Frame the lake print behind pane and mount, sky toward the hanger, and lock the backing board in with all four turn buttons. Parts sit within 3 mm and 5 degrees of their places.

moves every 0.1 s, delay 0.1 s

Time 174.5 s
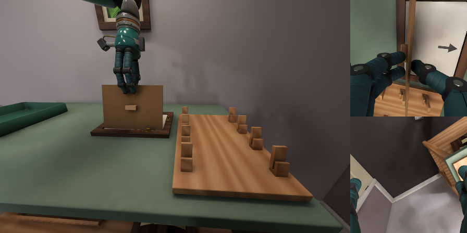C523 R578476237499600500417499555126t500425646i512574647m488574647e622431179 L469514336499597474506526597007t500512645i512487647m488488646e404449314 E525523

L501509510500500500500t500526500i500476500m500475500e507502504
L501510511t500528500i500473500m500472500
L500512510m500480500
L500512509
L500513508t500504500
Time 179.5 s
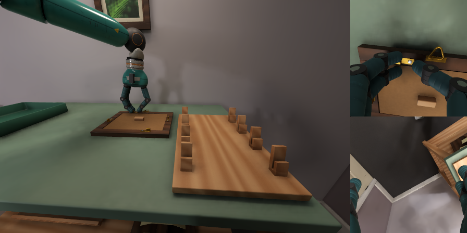C523 R578476237499600500417499555126t500425646i512574647m488574647e622431179 L462538361491599494600509501012t500513643i512484647m488484647e410460320 E525523

L499512496498467501500t500506503
L500512495498465501500t500507504
L500511494498464500500t500509504
L501512494498464500500t500510505
L501512494498465500500t500511505
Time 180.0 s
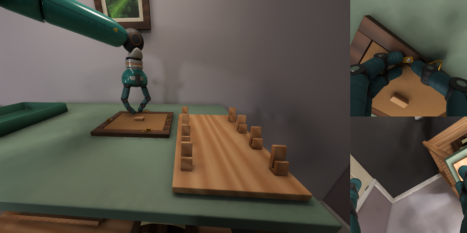C523 R578476237499600500417499555126t500425646i512574647m488574647e622431179 L463538360496600491585508552011t500512643i512484646m488484647e409460319 E525523

L502512494497468500500t500512505i500499501
L501512495497481501500t500512505
L500512496497493501500t500513505
Lt500514505
hold
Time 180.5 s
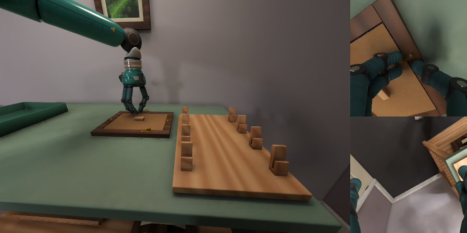C523 R578476237499600500417499555126t500425646i512574647m488574647e622431179 L464538359501600490556508582012t500513644i512483647m488484647e408460318 E525523

L499512496498498501500t500515506
L500512496498493501500t500516506
L501512497497488501500t500516506
L501513497497491500500t500517506i500501499
L500512497
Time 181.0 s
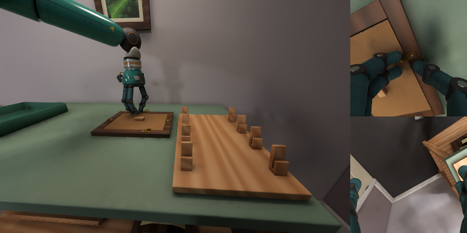C523 R578476237499600500417499555126t500425646i512574647m488574647e622431179 L464538359502600491546508588014t500515644i512483647m488484647e408460318 E525523

L499505497497505501500t500517505i500502499e504498502
L499496497497511501500t500517505
L501489497498513501500
L505484497499516500500
L512487494499528500500t500495499
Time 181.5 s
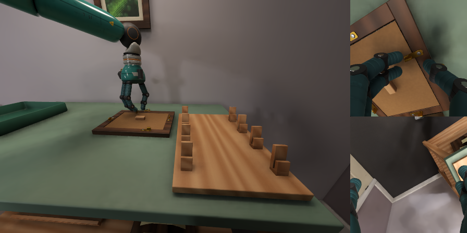C523 R578475237499600500417499555126t500425646i512574647m488574647e622431179 L464534357499599489558510581029t500530649i512484646m488484647e408457318 E525523

L517494490500540501500t500488497
L520499489500547501500t500487496
L521500489500549500500
L521500489500550500500e515500506
L520501489500549500500e515500506
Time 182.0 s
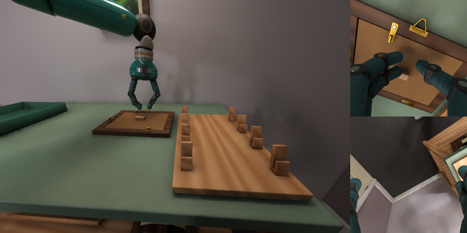C523 R578475237499600500417499555126t500425646i512574647m488574647e622431179 L474531352491599492598510515017t500518646i512484646m488484647e413458321 E525523

L520501489500549501500e514500505
L520501488500550501500e514501505
L520499489500550500500e510498503
L520502488499550500500
L520500489500549500500
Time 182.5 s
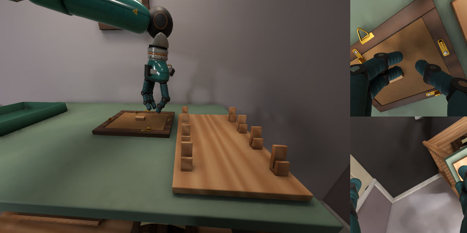C523 R578475237499600500417499555126t500425646i512574647m488574647e622431179 L484532346488599502571510431017t500518646i512484646m488484647e420457323 E525523

L520500489500548500500
L518500490500546500500
L516501491500541500500
L509501495500524500500
L503501498500508500500
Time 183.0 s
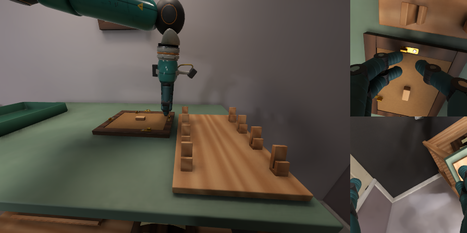C523 R578475237499600500417499555126t500425646i512574647m488574647e622431179 L494532341494599510498510401017t500518646i512484646m488484647e425458324 E525523

hold
hold
L501510501500501500500
L502518501500503500500
L499516500
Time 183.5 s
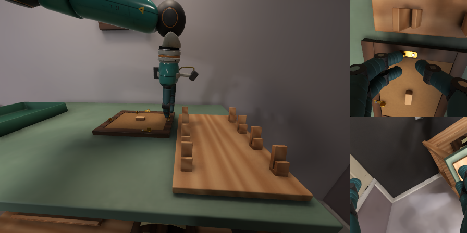C523 R578475237499600500417499555126t500425646i512574647m488574647e622431179 L495534341494599511494510401016t500518646i512484646m488484647e425459325 E525523

L496508500
L496504500
Li500499501
hold
hold
L500508500500498501500
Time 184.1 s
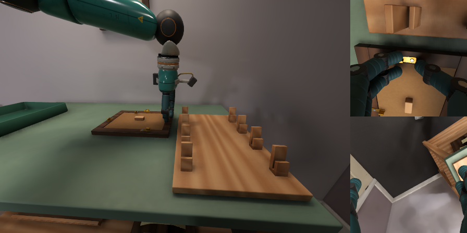C523 R578476237499600500417499555126t500425646i512574647m488574647e622431179 L494537341495599511493510401015t500517645i512484647m488484647e425461325 E525523

L500513499500495501500e504503501
L499514499500484500500e504504501
L497514499499473500500t500503502e503506501
L495513499499467501500t500504503e505507502
L494513498499465501500t500505504
